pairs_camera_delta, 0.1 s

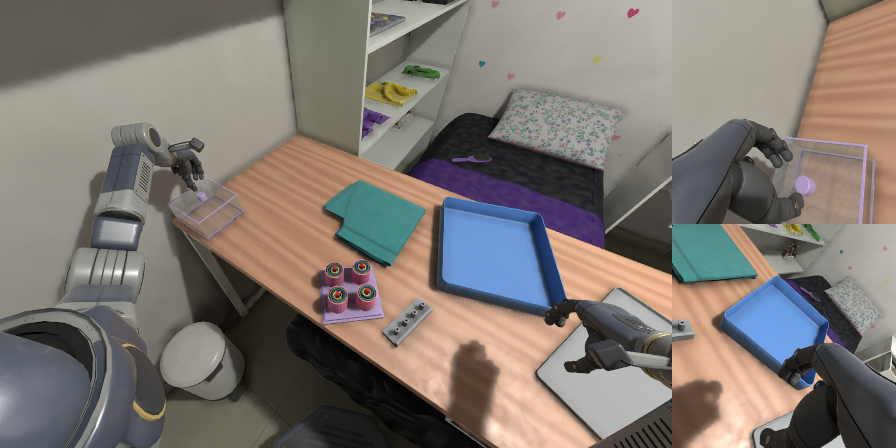R 394 204 453, 0 66 75, 21 -73 65, 60, tips 15 9 124, 24 84 125, 6 84 125, -10 40 66, -21 39 60. L -421 -127 788, 0 66 75, 14 74 -66, 37, tips 15 -21 124, 24 -73 125, 6 -74 125, -10 -40 66, -21 -39 60. Base. Head 12 49. Camera 665, 0 -66 -75

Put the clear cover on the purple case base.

R: position x=-3 y=-2 z=+1 rotation rx=+0.0 ry=+0.0 rz=-0.2 grip=-1 index index_x=+0 index_y=+0 index_z=+0 middle middle_x=+0 middle_y=+0 middle_z=+0 ring ring_x=+0 ring_y=+0 ring_z=+0 little little_x=+0 little_y=+0 little_z=+0 | L: position x=-3 y=+0 z=+3 rotation rx=-0.1 ry=+0.1 rz=-0.1 thumb thumb_x=+0 thumb_y=+0 thumb_z=+0 ring ring_x=+0 ring_y=+0 ring_z=+0 little little_x=+0 little_y=+0 little_z=+0 | base forward=+0 left=-1 turn_left=+0.0
